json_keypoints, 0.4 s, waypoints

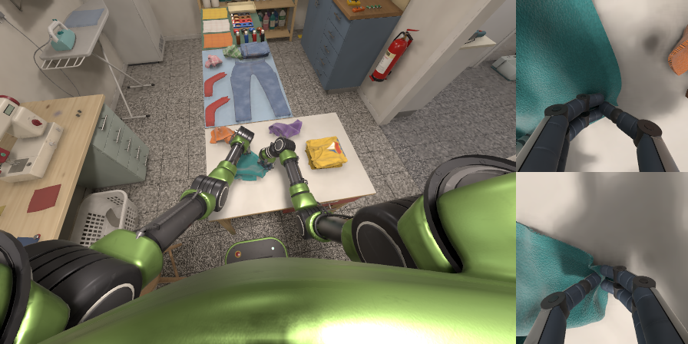R 553 -128 839, 2 1 -100, -39 -92 -2, 0, tips 0 -10 145, 12 6 147, -12 4 146. L 675 -31 840, 0 -5 -100, 100 6 0, 0, tips 0 5 142, 12 -6 144, -12 -5 145. Base. Head -9 63. Camera 96 -10 1696, 45 -7 -89, -15 -99 0
{"right": {"points": [551.2, -129.2, 959.0, 557.0, -118.7, 839.2, 549.2, -137.1, 838.9], "thumb": [0.0, -10.0, 145.2], "index": [11.5, 5.7, 146.6], "middle": [-11.5, 4.5, 146.0]}, "left": {"points": [675.2, -25.3, 959.9, 685.2, -30.7, 840.0, 665.2, -31.8, 840.1], "thumb": [0.0, 4.7, 142.0], "index": [11.5, -6.1, 144.3], "middle": [-11.5, -5.3, 144.6]}, "base": [0.0, 0.0, 0.000], "head": [-0.152, 1.100]}

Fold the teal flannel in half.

{"right": {"points": [556.9, -124.8, 961.1, 562.7, -114.3, 841.3, 555.0, -132.7, 840.9], "thumb": [0.0, 16.7, 129.4], "index": [11.5, -17.3, 135.0], "middle": [-11.5, -15.5, 134.8]}, "left": {"points": [673.5, -27.2, 973.4, 707.7, -29.5, 853.5, 639.5, -33.3, 853.5], "thumb": [0.0, 35.0, 145.0], "index": [11.5, -27.6, 146.7], "middle": [-11.5, -28.5, 146.4]}, "base": [-0.1, -0.2, 0.000]}
